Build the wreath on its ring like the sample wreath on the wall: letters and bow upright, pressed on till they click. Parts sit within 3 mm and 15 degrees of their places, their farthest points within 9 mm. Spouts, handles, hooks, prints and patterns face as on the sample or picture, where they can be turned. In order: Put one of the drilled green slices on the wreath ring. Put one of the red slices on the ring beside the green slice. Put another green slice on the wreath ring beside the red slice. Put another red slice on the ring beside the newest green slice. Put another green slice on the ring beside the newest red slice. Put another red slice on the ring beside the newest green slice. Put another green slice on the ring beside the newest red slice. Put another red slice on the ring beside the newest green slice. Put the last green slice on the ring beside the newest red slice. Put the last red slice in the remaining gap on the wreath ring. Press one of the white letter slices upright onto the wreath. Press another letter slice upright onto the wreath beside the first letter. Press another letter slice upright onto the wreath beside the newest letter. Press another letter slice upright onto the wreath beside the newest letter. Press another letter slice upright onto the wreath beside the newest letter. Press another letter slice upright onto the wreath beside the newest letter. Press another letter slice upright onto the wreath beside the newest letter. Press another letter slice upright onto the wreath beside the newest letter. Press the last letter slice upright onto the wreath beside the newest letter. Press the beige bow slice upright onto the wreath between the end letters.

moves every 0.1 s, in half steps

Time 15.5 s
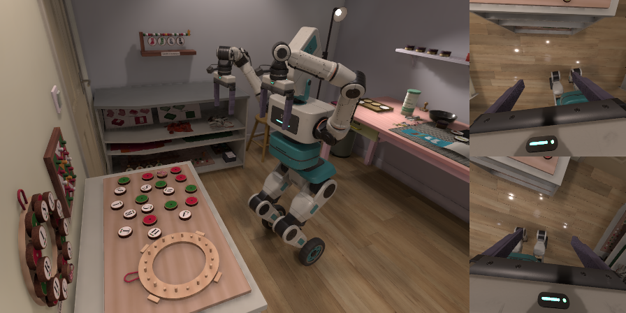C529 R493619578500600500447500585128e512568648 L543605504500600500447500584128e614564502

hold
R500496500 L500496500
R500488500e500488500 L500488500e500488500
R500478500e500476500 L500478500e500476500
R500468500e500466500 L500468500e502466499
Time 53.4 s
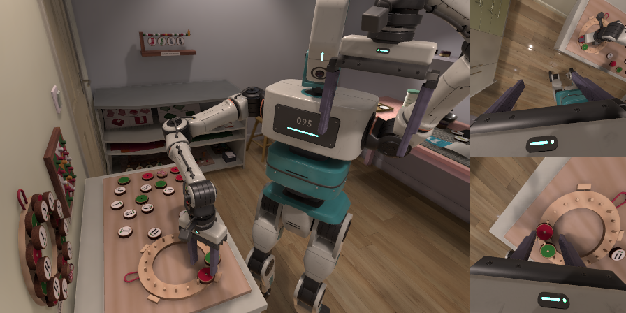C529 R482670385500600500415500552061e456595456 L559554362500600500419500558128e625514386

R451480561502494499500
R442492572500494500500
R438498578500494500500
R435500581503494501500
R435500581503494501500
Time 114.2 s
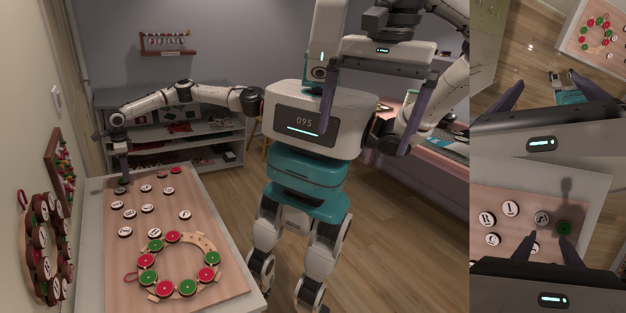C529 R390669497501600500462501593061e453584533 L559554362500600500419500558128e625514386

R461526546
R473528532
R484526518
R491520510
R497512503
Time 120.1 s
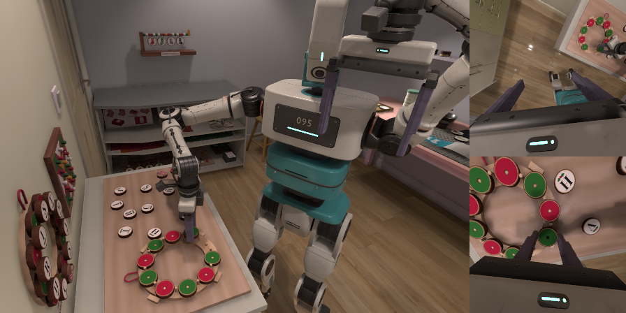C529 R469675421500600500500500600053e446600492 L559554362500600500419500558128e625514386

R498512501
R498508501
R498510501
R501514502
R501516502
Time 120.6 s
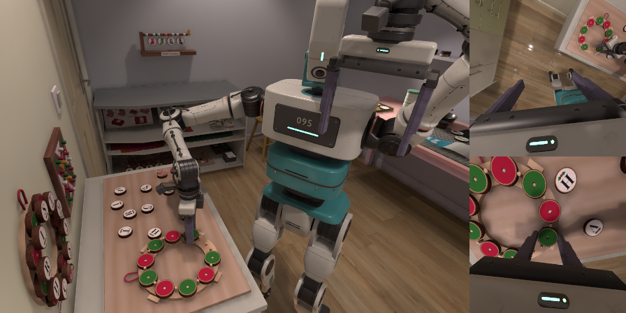C529 R469678421500600500500500600053e446601492 L559554362500600500419500558128e625514386

R502516504
R500514504
R500514504
hold
hold
R501508502
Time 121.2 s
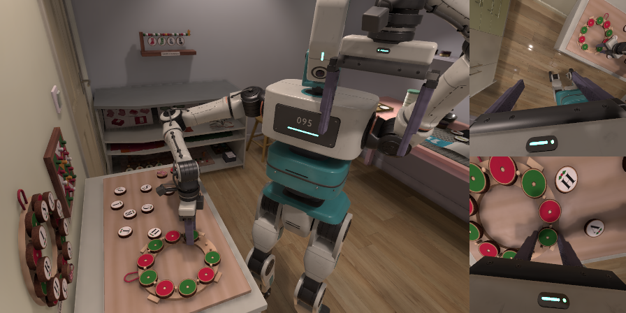C529 R469679421500600499500501600053e446602492 L559555362500600500419500558128e625514386

R500502500500500500510
R500502500500500500508
hold
hold
R500498500
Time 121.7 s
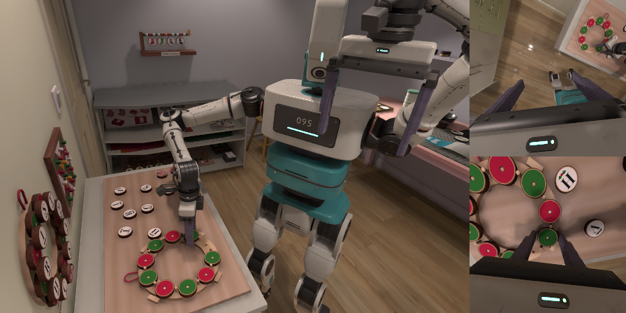C529 R469679421500600500500500600061e446602492 L559554362500600500419500558128e625514386

R500480500
R499462503
R495456518502498499500
R488456538502494499500
R482468563500492500500
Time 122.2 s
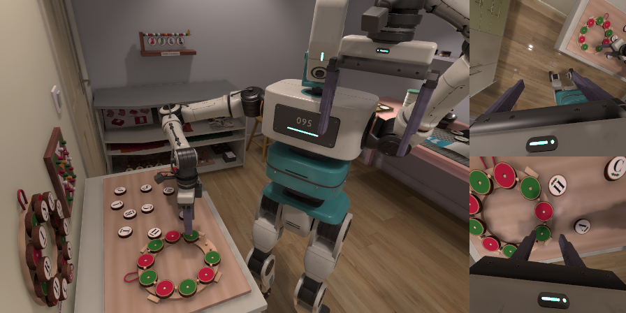C529 R467669427500600500497500600061e445598497 L559555362500600500419500558128e625514386

R476482583500490500500
R472490595500490500500
R469496603500490500500
R468500606502490499500
R468500606502492499500
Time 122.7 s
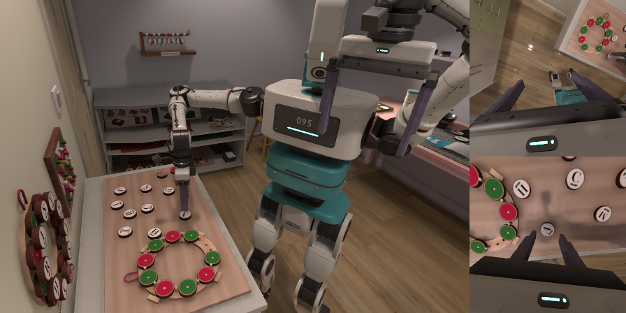C529 R460667451500600499488501599061e449588525 L559554362500600500419500558128e625514386

R468500606502492499500
R468500606502490499500
R470500605500490500500
R468500606500490500500e568454575
R468500606502490499500
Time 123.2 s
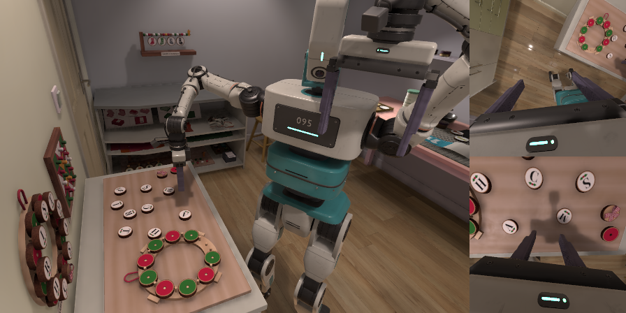C529 R451667483500600499479501598061e466574550 L559554362500600500419500558128e625514386

R467500604500490500500
R468502606503492501500
R468500606503492501500
R468502606502490499500
R469506603500490500500e547482523
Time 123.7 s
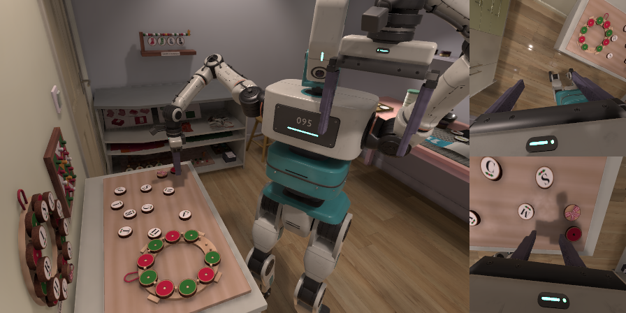C529 R442668512501600500470501595061e483563561 L559554362500600500419500558128e625514386

R471512592501490502500e537494519
R476518579501490502500
R482526558502490499500
R486528541502492499500
R493526523
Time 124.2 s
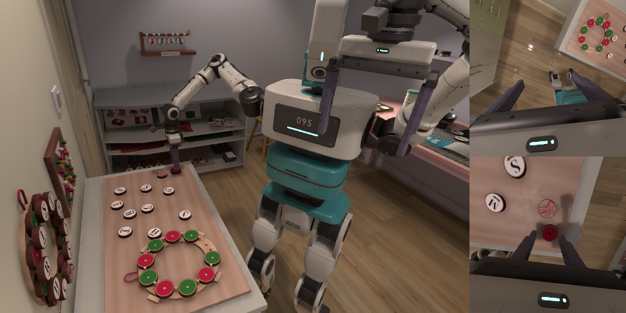C529 R437674529501600500463501593061e488563563 L559555362500600500419500558128e625514386

R497520512501498502500
hold
R500504500
hold
R500500500
R500502500
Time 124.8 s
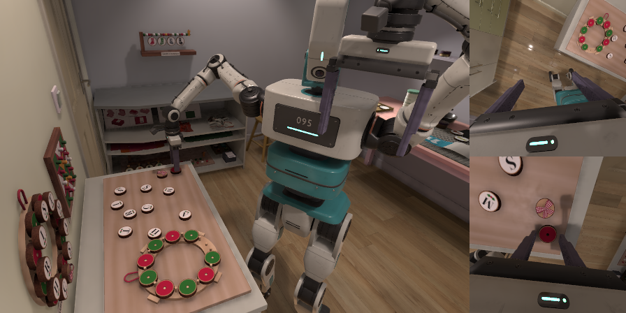C529 R436676530500600500462500593061e487564563 L559554362500600500419500558128e625514386

R500516500
R500532500
R500528500
R500516500
hold
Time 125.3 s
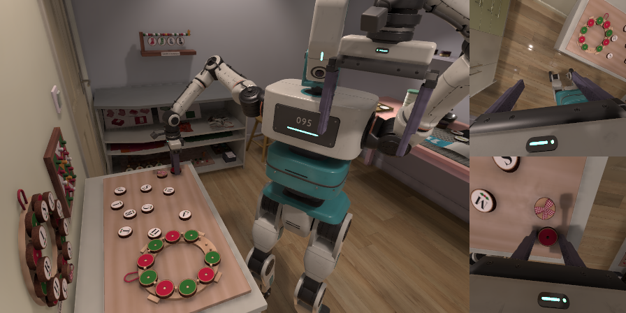C529 R437681530500600500462500593061e484565562 L559554362500600500419500558128e625514386

hold
R500500500500500500471
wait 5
R500500500500500500490
R500500500500500500490
R500498500500500500490
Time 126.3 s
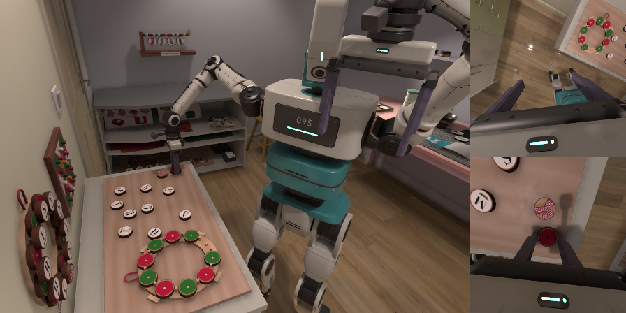C529 R436681530500600500462500593052e484565562 L559554362500600500419500558128e625514386

R500482500
R501464497500498500500
R508448483500490500500
R514442463500478500500e524488509
R523454439500470500500
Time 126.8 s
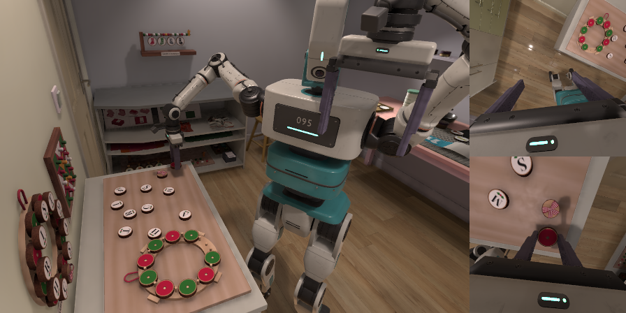C529 R438671526500600500455500589052e488562564 L559555362500600500419500558128e625514386

R531474421499464498500
R537488407499462498500
R539496400500462500500
R541500396500464500500e447526475
R541500396499464498500e441536470
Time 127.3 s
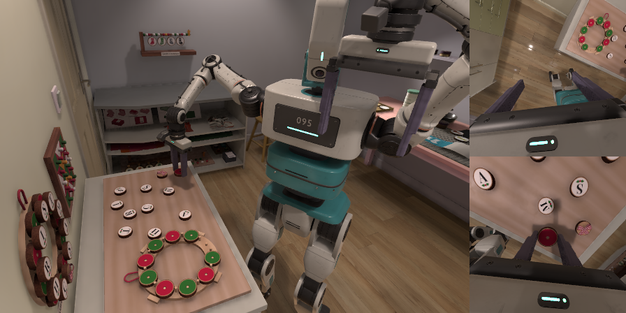C529 R448667501500600501427499568052e479565559 L559555362500600500419500558128e625514386

R537500396499462498500e435540461
R535500397497462499500
R534500395498462501500
R534500393500462500500
R541500396500462500500
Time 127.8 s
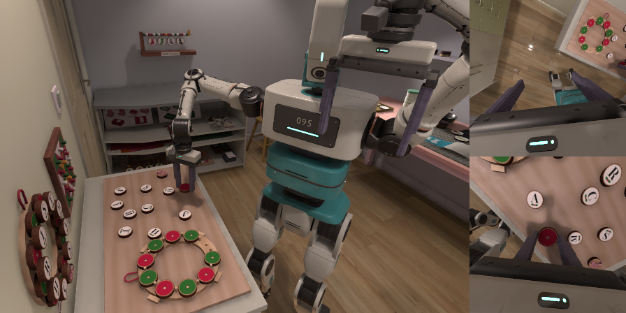C529 R458667472500600501407500538052e460578544 L559554362500600500419500558128e625514386

R547500398497464499500
R548500400497464499500
R545500399500462500500e455550389
R541500396500462500500e463540383
R540500397498462501500
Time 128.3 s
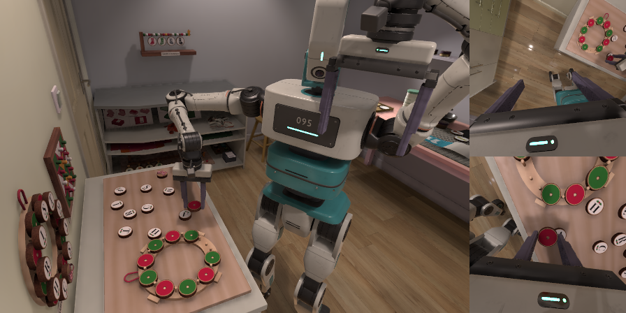C529 R470667444500600501400500503052e447592515 L559554362500600500419500558128e625514386

R540502399498462501500
R540504399498464501500
R536506409499464498500
R531508423499464498500
R522512442498468501500
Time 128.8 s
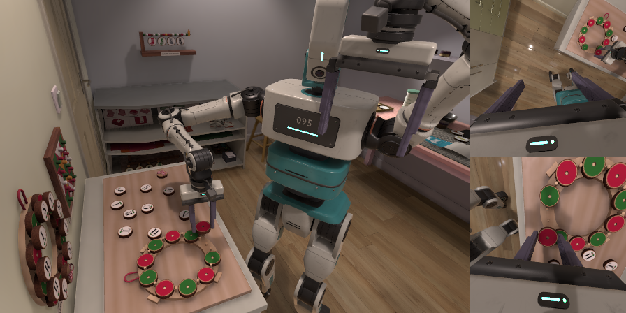C529 R480668419501600501405501468052e446600486 L559555362500600500419500558128e625514386

R515516460498476501500
R509518476498484501500
R506518489
R503514497
R500510500
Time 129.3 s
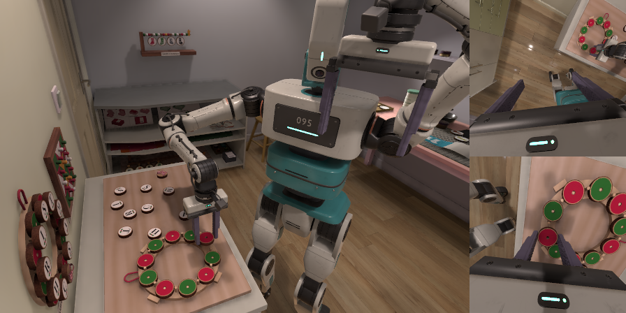C529 R483673413500600500410500456052e448602479 L559554362500600500419500558128e625514386

hold
hold
hold
R500508500
R501516497
R502516499
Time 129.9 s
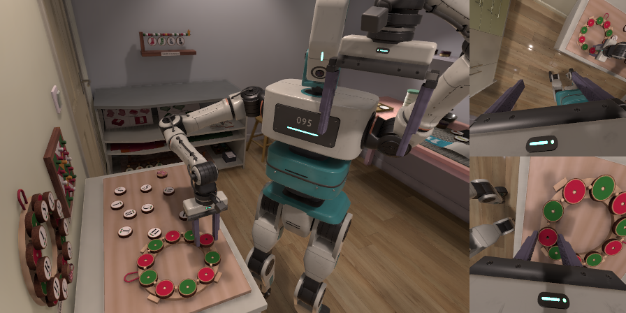C529 R483675413500600500410500457052e448603479 L559554362500600500419500558128e625514386

R500512500500498500500
R498510501
R501510502
R501512502
R499516503
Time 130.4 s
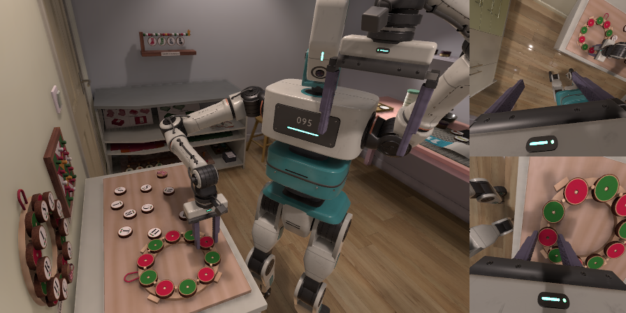C529 R483678413500600500410500456052e449604479 L559554362500600500419500558128e625514386

R500516504
R500514504
R500514504
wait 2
R501508502
R500502500502500499510
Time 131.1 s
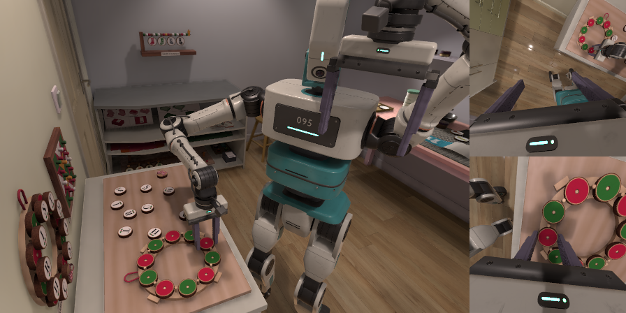C529 R483679413500600499410500456052e449605480 L559555362500600500419500558128e625514386

R500502500502500499509
hold
hold
R500496500
R500480500
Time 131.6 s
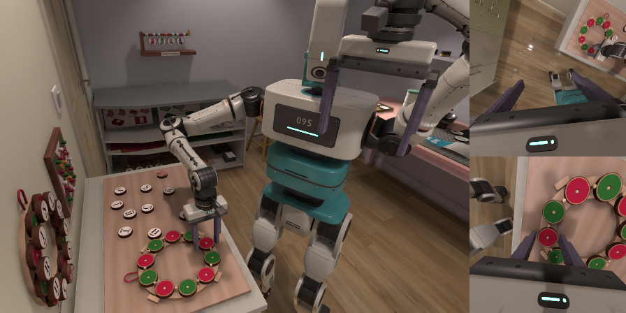C529 R483679413500600500410500456061e449605479 L559554362500600500419500558128e625514386

R496464502500502500495
R485456511500512500500
R469456525500522500500
R447468539500528500500e483470556
R431482552500532500500
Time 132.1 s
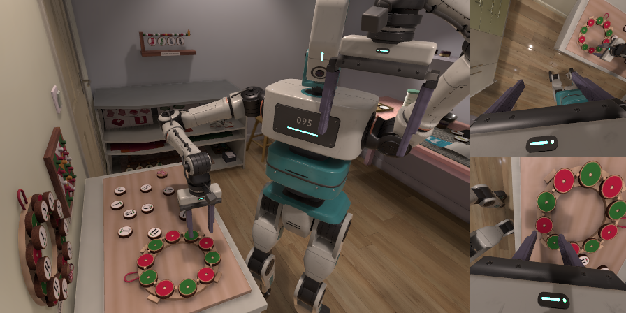C529 R476668418500600500405500469056e446599487 L559555362500600500419500558128e625514386

R420492562500536500500
R415496566502536499500
R413498565502536499500
R413500565500536500500
R412502568500536500500
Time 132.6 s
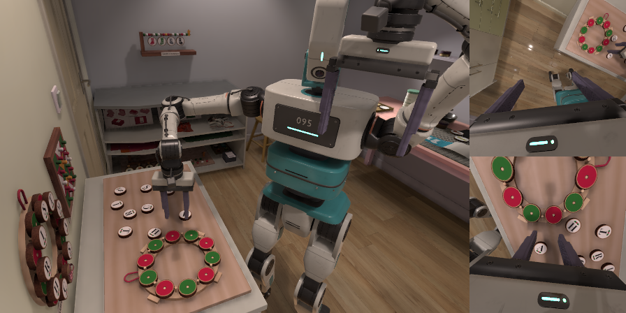C529 R453667435501600500400501503056e446593510 L559555362500600500419500558128e625514386

R412500568501534502500
R411502566501534502500
R413506565500536500500
R423514558500536500500
R434520549501534502500
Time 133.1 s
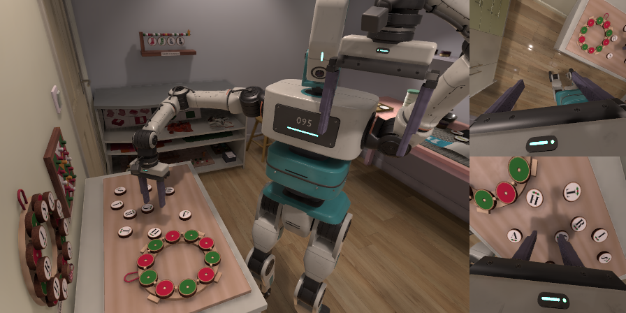C529 R430669453501600500407501536056e449589524 L559554362500600500419500558128e625514386

R451526537501530502500
R466528526501524502500
R480526515500514500500
R490520507500506500500
R496510502
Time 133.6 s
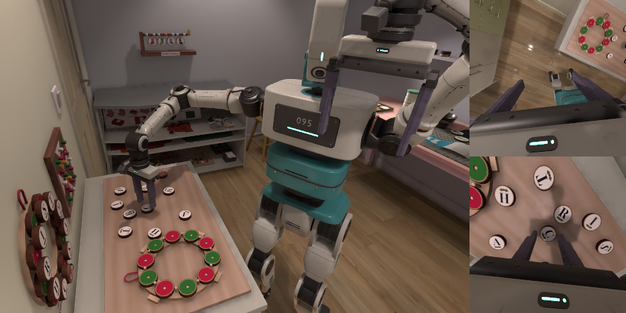C529 R421675459501600500415501553056e450589526 L559554362500600500419500558128e625514386

R500504500
hold
hold
R500516500
R500532500
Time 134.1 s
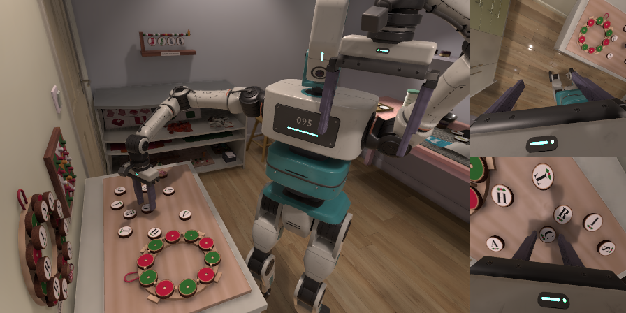C529 R421678459500600500415500553056e450589526 L559554362500600500419500558128e625514386

R500530500
R500516500
hold
R500502500
R500500500500500500476
hold
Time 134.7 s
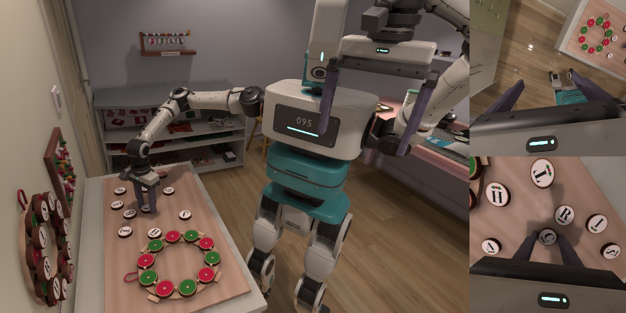C529 R421681459500600500415500553056e450591525 L559555362500600500419500558128e625514386

R500500500
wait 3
R500500500500500500490
R500500500500500500490
R500498500500500500490
R500482500
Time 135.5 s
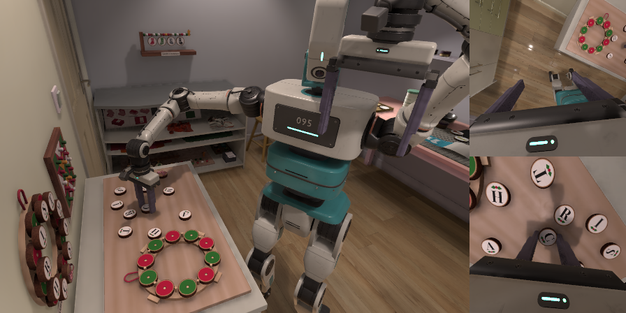C529 R421681459500600500415500553048e450591525 L559554362500600500419500558128e625514386

R503462497
R512448488500498500500
R525442473500494500500e497484497
R543454455502492499500
R556472440502492499500
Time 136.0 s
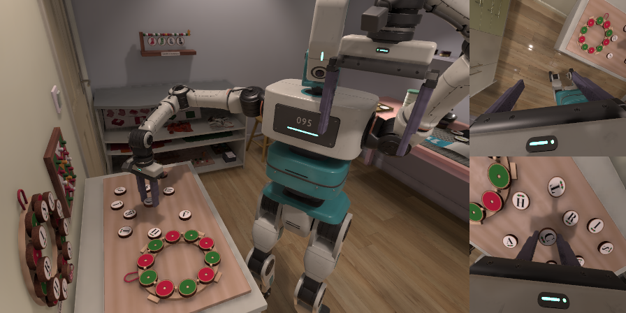C529 R427669453500600500413500550048e449588524 L559554362500600500419500558128e625514386

R566490431500490500500
R570496425499490498500
R573498424499490498500
R573500424500490500500
R572500425498490501500
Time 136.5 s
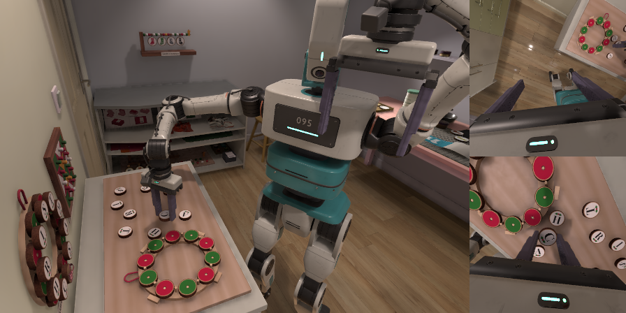C529 R448667431500600500409500540048e445594508 L559554362500600500419500558128e625514386

R572500426499490498500e495518425
R574500426499490498500e498512418
R573500424500490500500
R572500425498490501500
R572500425497490499500
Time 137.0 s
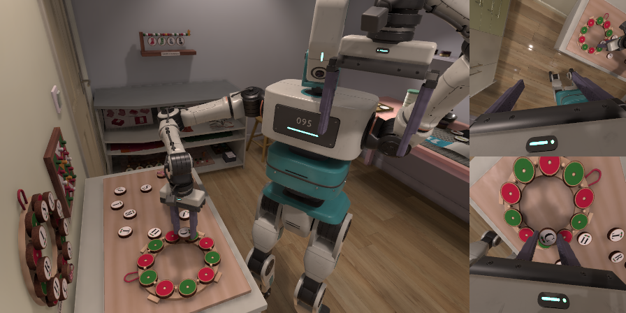C529 R468667411500600500405500532048e446598485 L559554362500600500419500558128e625514386

R572502426499490498500
R571502427500492500500
R564504432498492501500
R555508443498490501500
R540514458498492501500
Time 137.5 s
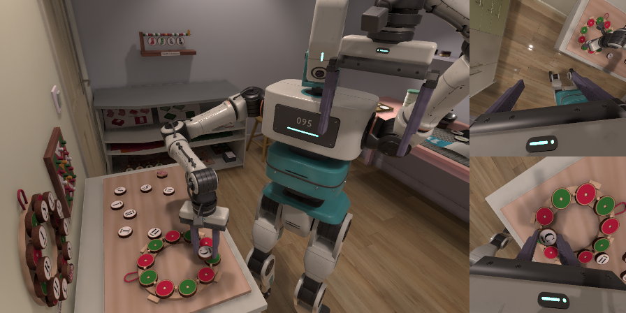C529 R485669393500600500403500523048e454602463 L559554362500600500419500558128e625514386

R526516471500494500500e518502468
R517518484499496498500
R508516492
R504516498
R501510497
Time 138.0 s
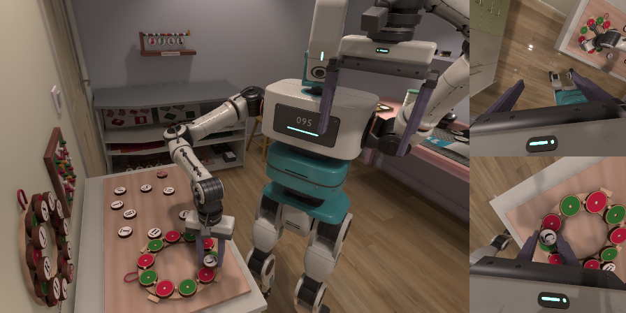C529 R488673390501600500402501521048e457604458 L559555362500600500419500558128e625513386

R500506500
hold
hold
hold
R500506500
R500512500
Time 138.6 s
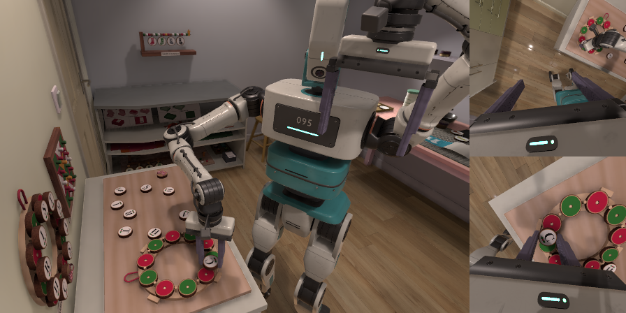C529 R488674390501600500402501521048e457604459 L559554362500600500419500558128e625513386

R500516500
R501516502
R499518503
R500522504
R500524504
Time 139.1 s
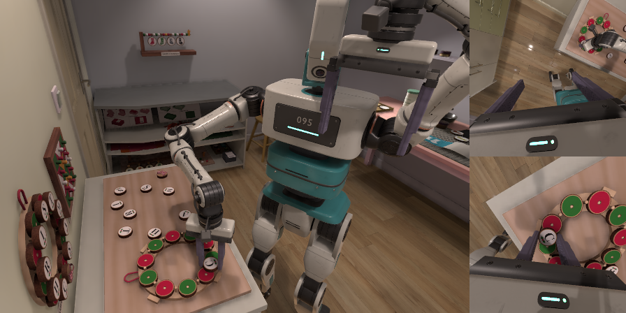C529 R488676390500600499402500521048e457605459 L559554362500600500419500558128e625513386

hold
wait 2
R499512503
R501504502503502501510
R500502500503502501509
hold
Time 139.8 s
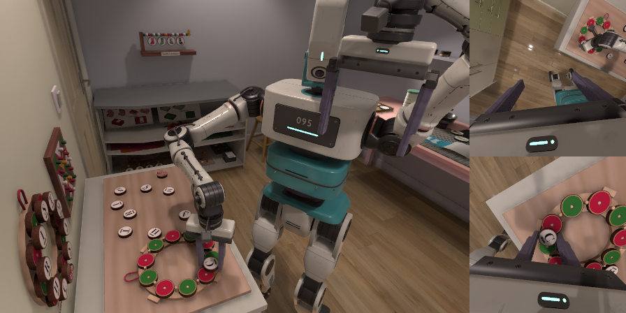C529 R488676390500600500402500521058e457605458 L559555362500600500419500558128e625514386

R500500500500500500500
R500496500
R500480500
R496464502
R485462511500496500500
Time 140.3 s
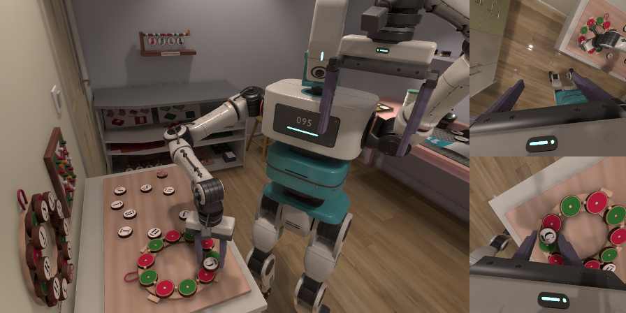C529 R488672390500600500402500521057e457604459 L559554362500600500419500558128e625513386

R470470522502492499500
R448482536502488499500
R432490548500486500500e467478558
R420496555500486500500e466480572
R415496560500486500500
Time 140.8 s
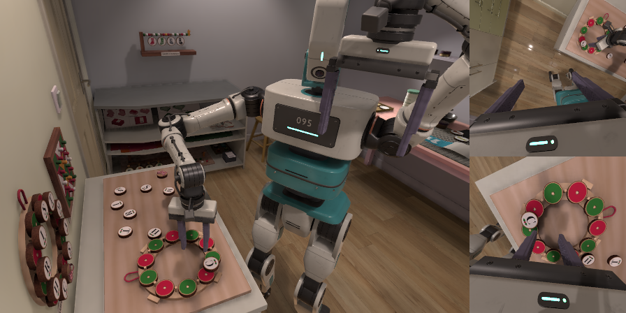C529 R473667400500600500400500510057e449599472 L559555362500600500419500558128e625514386

R411500561500486500500
R411502561503486501500
R412504563503486501500
R415506560500486500500
R423512554500486500500
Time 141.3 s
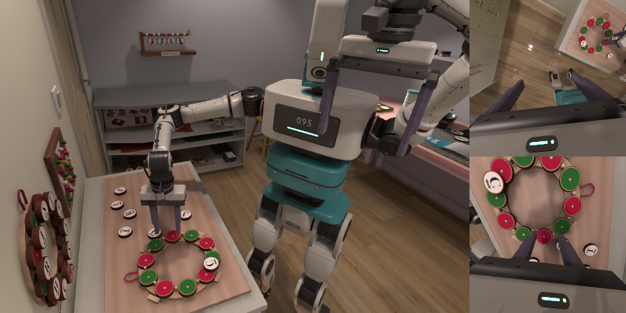C529 R449668417500600500400500496057e445596492 L559554362500600500419500558128e625514386

R433518547501486502500
R449526533501488502500
R464528523500490500500
R480526513500494500500
R491520509
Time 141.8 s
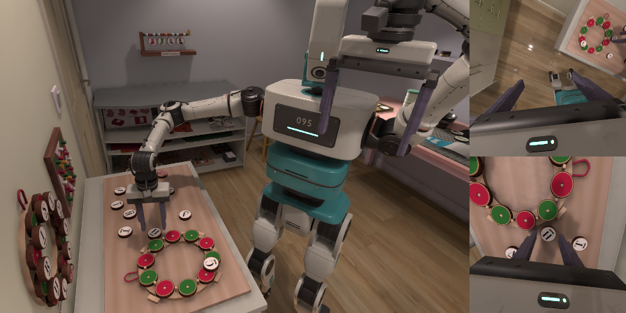C529 R436674426500600500401501486057e445596499 L559554362500600500419500558128e625514386

R497512503
R500504500
hold
hold
hold
R500518500e499500494
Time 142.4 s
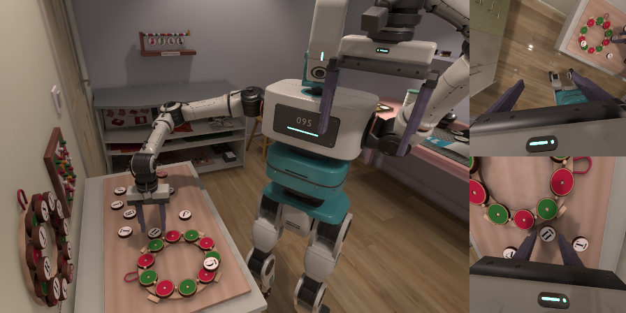C529 R436676426500600500401500486057e445597500 L559554362500600500419500558128e625514386

R500534500e500504491
R500528500
R500516500500500500475
R500508500
hold
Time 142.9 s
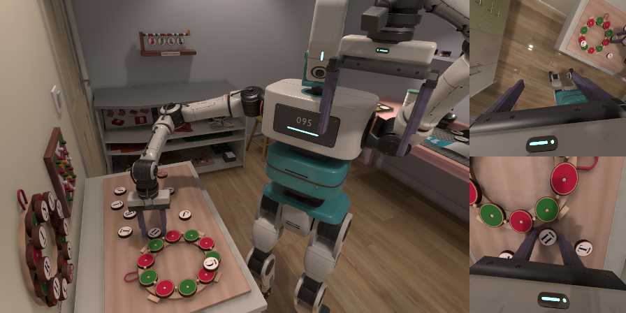C529 R436681426500600500401500486057e445598498 L559554362500600500419500558128e625513386

hold
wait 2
R500500500500500500490
R500500500500500500490
R500496500500500500490
R500482500
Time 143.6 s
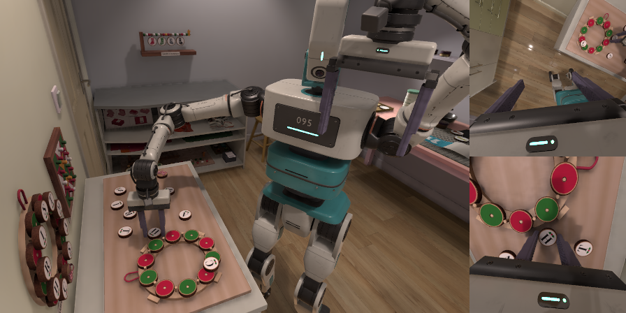C529 R436681426500600501401500486048e445598499 L559554362500600500419500558128e625514386

R501464497500496500500
R508448492500480500500
R514440483500464500500
R525454472500450500500
R534474463500440500500
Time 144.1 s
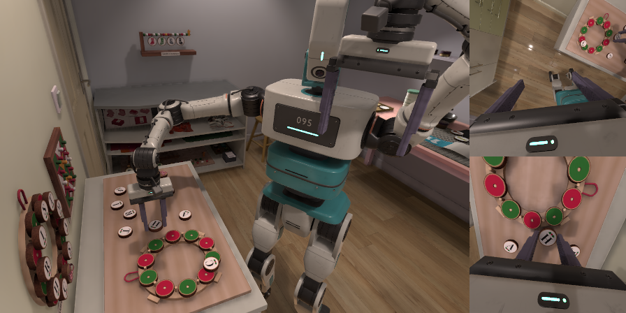C529 R440668421500600500410500457048e445594497 L559554362500600500419500558128e625514386

R540488456500436500500
R540494452500438500500
R542498451500438500500
R542500453500438500500e505498452
R542500453500438500500e507496451
